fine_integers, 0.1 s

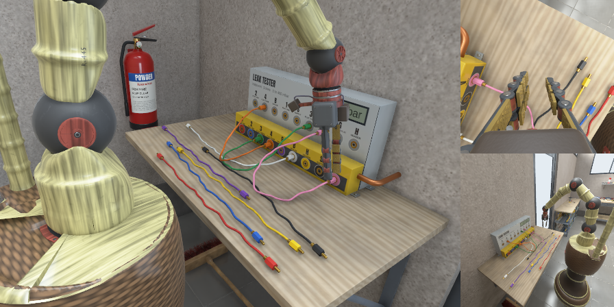R 525 -261 157, 5 -20 -98, -97 -24 0, 30. Base. Camera -174 -527 527, 68 59 -43, 66 -75 4
52486,-26100,15732,23705,-18518,2496,3033,0,0,0

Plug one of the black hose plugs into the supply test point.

49226,-27557,14064,22083,-20397,2046,3032,13,-2,2
